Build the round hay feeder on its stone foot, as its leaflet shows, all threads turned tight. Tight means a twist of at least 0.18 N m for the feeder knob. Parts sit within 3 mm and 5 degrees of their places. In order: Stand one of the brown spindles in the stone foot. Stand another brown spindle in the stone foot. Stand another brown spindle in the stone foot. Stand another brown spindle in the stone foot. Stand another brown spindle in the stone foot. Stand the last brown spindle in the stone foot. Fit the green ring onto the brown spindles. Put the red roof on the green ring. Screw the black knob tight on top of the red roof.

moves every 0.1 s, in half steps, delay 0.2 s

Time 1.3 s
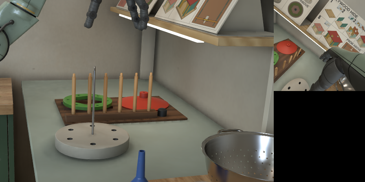C514 R487522527500600500595500532115t519487648i527625649m505626650r484626645e413534494

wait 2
Ri501500500m501500500r500488501
Ri502500500m502500500r500451492
Ri503500500m502500500r502431465
Rm502500500r503443438
Rr504475446
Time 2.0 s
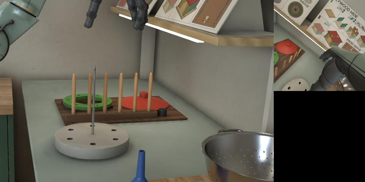C514 R487522527500600500595500532115t519487648i529625649m507626650r483574634e413534494

Rr501495472
Rr500500492
R500500500i500499500
R503504503500502500500t500504501i500494501m500496500
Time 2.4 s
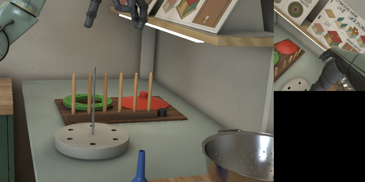C514 R487522527500600500595500532115t519487647i530625649m508626650r487548580e413534494

R507510510500506500500t500507501i500491501m500493500
R510522522500514500500t500509501i500489500m500490500
R515534535500520500500t500510500i500490500m500490500
R518542547500524500500t500510500i500490500m500489500
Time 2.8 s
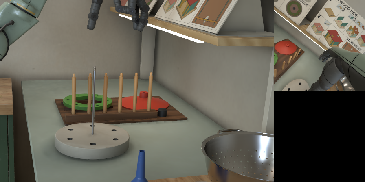C514 R489524530500600500596500527103t520494649i530614650m508618650r487549580e412535496

R519544549500526500500t500510500i500490500m500489500
R517546549499526498500t500510500i500490500m500489500
R517544551499526498500t500511500i500490500m500490500
R517544551501526498500t500511500i500489500m500490500
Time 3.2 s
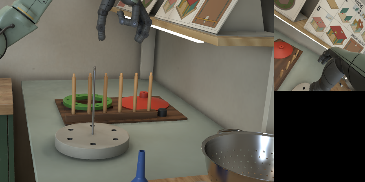C514 R493534540500600500600500508077t520507649i530601650m508604650r487549580e408535503

R517542551501526498500t500510500i500489500m500490500
R516542553500526500500t500510500i500489500m500489500
R516542553501526498500t500509500i500489500m500489500
R516542553501528498500t500510500i500489500m500489500
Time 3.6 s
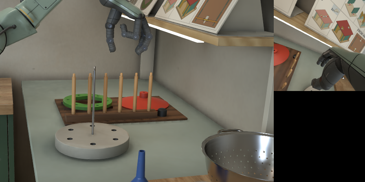C514 R497543551499600500599501488050t520520649i530587650m508591650r487549580e407532510

R518540553501528498500t500510500i500494500m500489500
R517534551501526498500t500510500i500495500m500495500
R515530550501522498500t500504500m500495500
R515526548500522500500t500504500
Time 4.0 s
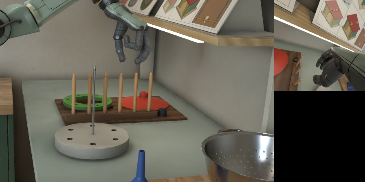C514 R500552563500600500595500468026t520532649i530577650m508578650r487549580e407525518

R515518542500520500500t500504499i500497499m500497499
R514510539501516498500t500501500i501500500m500499500
R508514529501512498500t500501500i501500500
R505520518501508498500i500501500
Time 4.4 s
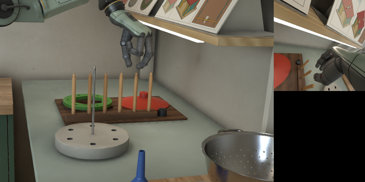C514 R504557572500600499589500454019t520537648i531574650m508575650r487549580e411511527

R502516507
R501506502
hold
hold
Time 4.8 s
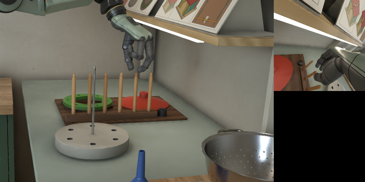C514 R504560575500600500587500451019t520537649i531575650m508575650r487549580e411507529

hold
R498502499
R499510498
R500520500
R500530500
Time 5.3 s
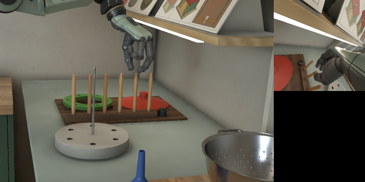C514 R504560575500600500587500451019t520537649i531575650m508575650r487549580e411507529

R500536500t500502500i500499500m500498500
R500534500t500505500i500496500m500495500
R500522500t500505500i500496500m500495500
R500510500t499505500i500495500m500494500
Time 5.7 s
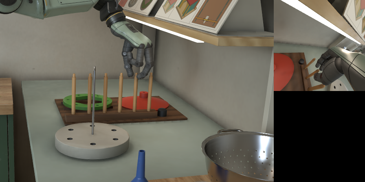C514 R504567575500600499587500451017t520538649i531574650m508574650r487549580e411507529

Rt499505500i500495500m500494500
Rt500505500i500495500m500494500
Rt500505500i500495500m500495500
Rt500503499i500499499m500499499
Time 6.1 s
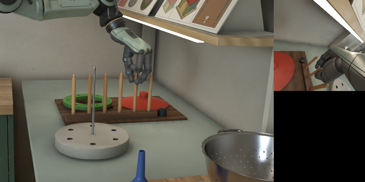C514 R504570575500600500587500451004t519544649i531568650m508566650r487549580e411507529

Rt501506498i499498499m500498498r500500497
R500498500t501507497r500500496
R500484500t501507498i499496499m500496498
R499466498t500506498r500500497
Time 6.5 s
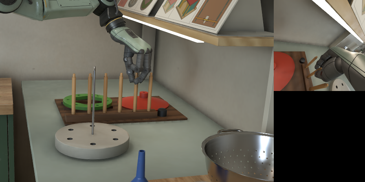C514 R504569575500600500587500451002t520546649i531568650m508565650r487549578e411507529

R496450491r500500497
R495446482500498500500i499495498r500500497
R490464468499496502500m500500501r500500497
R486486454499494502500i499496499m500500501r500501497
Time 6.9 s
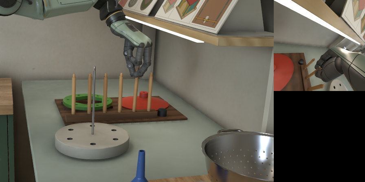C514 R504561574501600500587499452000t520547648i531568650m508562648r487549574e410511527

R484496447499494502500
R482498439500494500500
R481496430500492500500r500501498
R479498421499490502500
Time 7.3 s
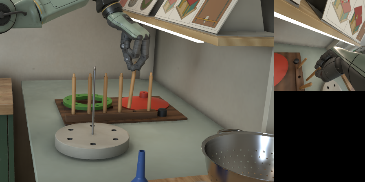C514 R501557564500600500590500455000t520547648i531568651m508561649r487550571e407525519

R477494412499490502500
R474494401499488502500
R476490395498488501500
R477488393498488501500
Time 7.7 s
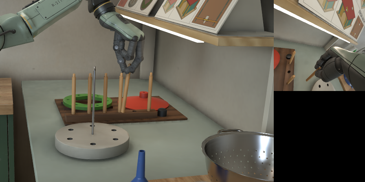C514 R496556546500600501593500462000t520547648i531568651m508561649r487551569e402539507

R481484394499488502500
R482482395499486502500
R471486400499486502500
R451494409500484500500
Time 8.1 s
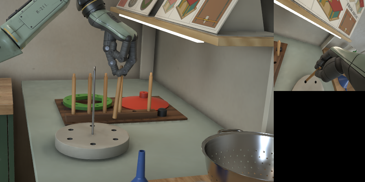C514 R491553523500600500596500472000t520547648i531568651m508561649r487551569e398548494

R427506435498484499500
R409520461498484501500
R407528483499486502500
R418532497499490502500
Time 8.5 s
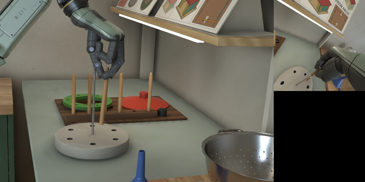C514 R478552506501600500599499484000t520547648i531568651m508561649r487551569e387557484

R446532501499494502500
R477530502
R495520503499498504500
hold
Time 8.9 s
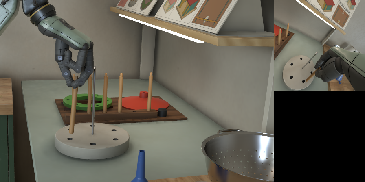C514 R463559504501600500600499491000t520547648i531568651m508561649r487551569e375563480

R499502502
hold
hold
hold
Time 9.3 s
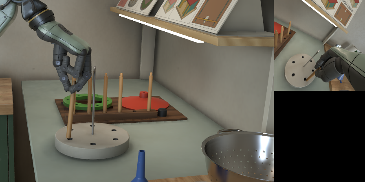C514 R463561505500600500600500491000t520547648i531568651m508561649r487551569e375563480

hold
R505502506
R506506508
R506510508
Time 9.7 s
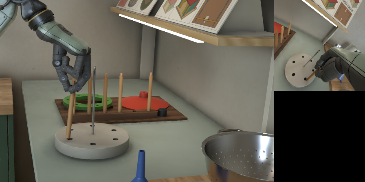C514 R463561505500600500600500491000t520547648i531568651m508561649r487551569e375563480

R504512507
R501514504
R498518499
R495522494
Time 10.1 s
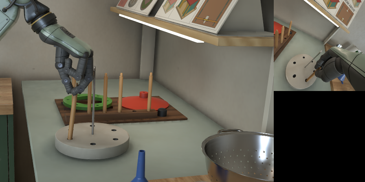C514 R464564507500600500600500491000t520548648i531568651m508561649r487551569e375563480

R490520491
R487516488
R488514490t500505499i499495498m500500499
R493508494
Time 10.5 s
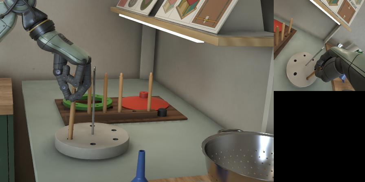C514 R462567505500600500600500491000t520548648i531568651m508561649r487551569e370565478

hold
R500504500500500500500
hold
hold
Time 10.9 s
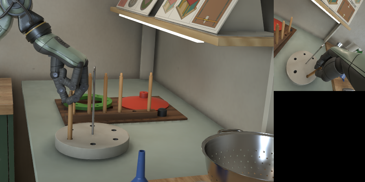C514 R461568504500600500600500491000t519548648i532567650m508561648r487551569e369565477

hold
Rt501502499i499498499m500502501r500500503
Rt500496500i499502500m501507502r500499506
Rt500493501i500504500m501511502r500497508
Rt500492501i499504500m501511502r500498508
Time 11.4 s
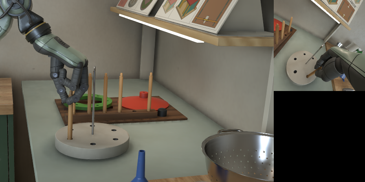C514 R461568504500600500600500491000t519547648i531569650m508562648r487550572e369565477

Rt500495500m500509501
Rt500498500
Rm499500500
R500496500t500498500i500501500m500501500
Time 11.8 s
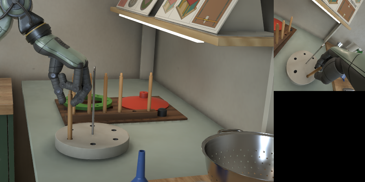C514 R461569504500600500600500491014t519540649i530573650m508574650r487548580e369566477

R500484500t500497500i500502500
R502468501i500502500
R506450502
R515442500
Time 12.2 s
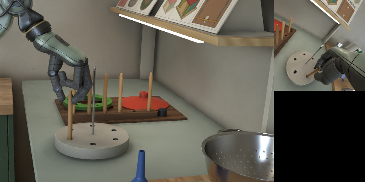C514 R461565504500600500600500491018t519537649i530574650m508575650r487548580e371565478

R537460500500496500500
R564484502500492500500
R586494504500490500500
R597496511500490500500
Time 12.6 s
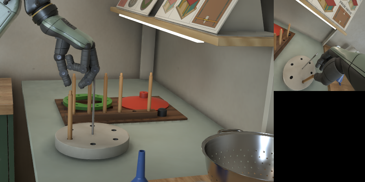C514 R469557505500600500600500494019t519537649i530575650m508575650r487548580e382560481

R593498523500490500500
R581500538501488498500
R571506558501488498500
R562512574501488498500
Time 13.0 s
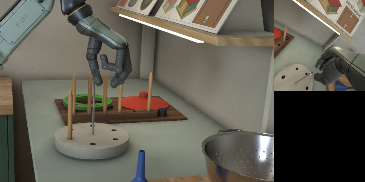C514 R489556509499600500600501503019t519537649i530575650m508575650r487548580e396552484

R556518587501488496500
R551520590501490496500
R546520592501490498500
R544520592502488499500
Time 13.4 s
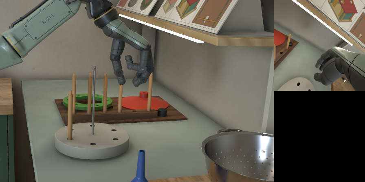C514 R502560527499600499599501511019t519537649i530575650m508575650r487548580e404544491

R542522591503488497500
R542524593501488496500
R537522588501490498500
R534520583502490499500
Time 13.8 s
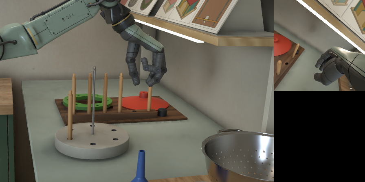C514 R512564546499600499598501520019t519537649i530575650m508575650r487548580e411534500

R530518575503492497500
R523518571503492497500
R514518560
R501514548501498498500
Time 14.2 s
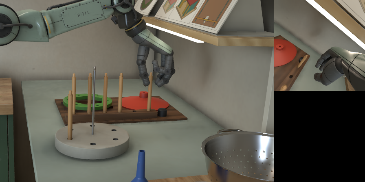C514 R518568563499600500596501526019t519537649i530575650m508575650r487548580e417521509

R493510531
R496506513
hold
hold
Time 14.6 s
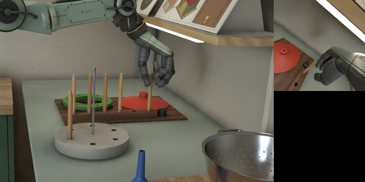C514 R518571570500600499596501527019t519537649i530575650m508575650r487548580e418517513

hold
hold
R497504510
R494506519
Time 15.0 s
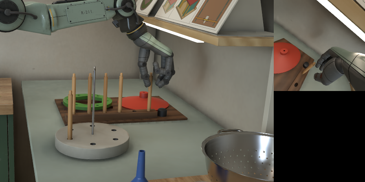C514 R519571570500600500596500527019t519537649i530575650m508575650r487548580e417517513

R493504525
R494500527
R493500525
R493500519
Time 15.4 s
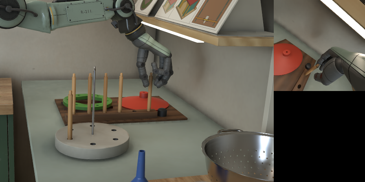C514 R517572575500600500596500527019t519537649i530575650m508575650r487548580e417514516

R495500511
hold
hold
Rt500502500i500497500m500498500
